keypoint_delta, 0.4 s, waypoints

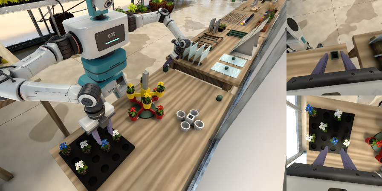R -170 581 339, 0 100 0, 65 0 76, 53. L 207 676 1102, -38 86 33, 66 0 75, 54. Base. Camera 749, 0 69 72, 100 0 0

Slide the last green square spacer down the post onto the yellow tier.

L495532505500500499500500499 B500500500
